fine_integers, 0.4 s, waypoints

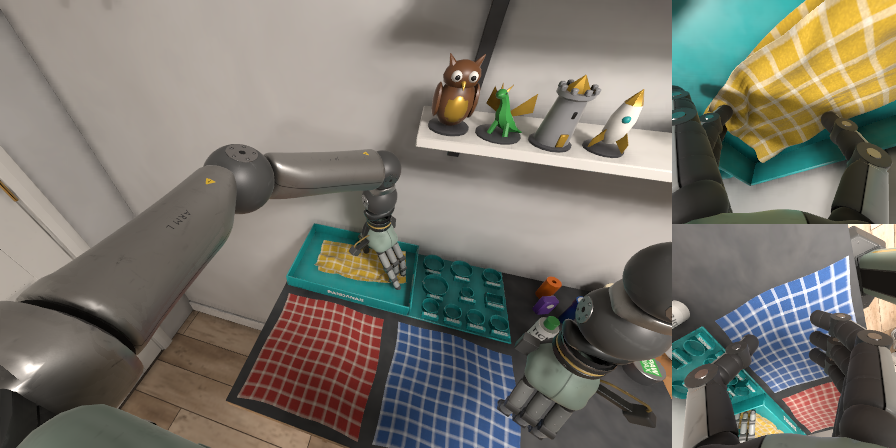R 372 -226 118, -2 0 -100, -93 37 2, 54, tips 0 -37 145, 23 35 147, 0 35 147, -23 35 147. L 657 72 24, 8 -7 -99, 57 82 -1, 94, tips 0 50 145, 23 -96 135, 0 -62 147, -23 -72 146. Base. Camera 132 24 650, 69 22 -69, 31 -95 0
37196,-22639,11806,17543,-25843,-265,5412,0,-3676,14528,2303,3500,14652,0,3506,14659,-2303,3506,14655,65725,7202,2365,9138,29032,-639,9437,0,4966,14519,2303,-9637,13452,0,-6241,14715,-2303,-7182,14647,0,0,0

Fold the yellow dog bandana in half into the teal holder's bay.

37282,-22619,11760,17538,-25831,-272,5467,0,-3717,14533,2303,3530,14656,0,3560,14663,-2303,3536,14659,65724,7309,1821,9166,29090,-795,10701,0,5730,14282,2303,-9969,13126,0,-6670,14714,-2303,-7555,14554,12,7,0
